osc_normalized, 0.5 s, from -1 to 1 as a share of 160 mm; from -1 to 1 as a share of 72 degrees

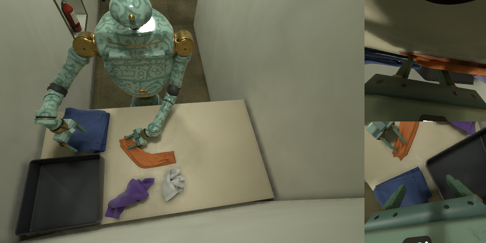R 447 -336 241, 19 28 -94, 96 -27 11, 101. L 413 -123 18, 21 -85 -49, 97 23 1, 56. Base. Camera 807 67 1186, -40 14 -90, 13 99 10

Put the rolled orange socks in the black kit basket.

[0.000, 0.000, 0.000, 0.000, 0.000, 0.000, -0.84, -0.003, 0.003, 0.000, -0.002, 0.001, 0.001, 0.10, 0.000, 0.000, 0.000]
